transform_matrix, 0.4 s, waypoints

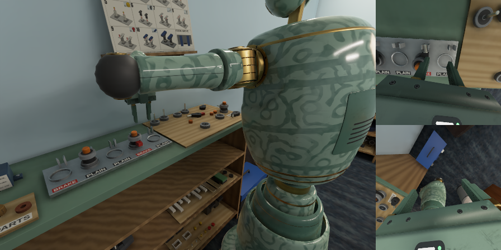R 410 -377 177, 0 0 -100, -38 -93 0, 110. L 386 457 110, 8 2 -100, 7 -100 -1, 43. Base. Camera -303 610 371, 81 -43 -40, -47 -88 -2
right matrix: 0.927 -0.376 -0.004 0.410 -0.376 -0.927 0.001 -0.377 -0.004 0.001 -1.000 0.177; gripper: 0.110
left matrix: 0.994 0.072 0.079 0.386 0.071 -0.997 0.016 0.457 0.080 -0.010 -0.997 0.110; gripper: 0.043
base: 0.000 0.000 0.000

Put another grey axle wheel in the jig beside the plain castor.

right matrix: 0.927 -0.376 -0.004 0.410 -0.376 -0.927 0.002 -0.377 -0.005 0.000 -1.000 0.177
left matrix: 0.948 0.075 0.311 0.518 0.068 -0.997 0.033 0.374 0.312 -0.010 -0.950 0.076
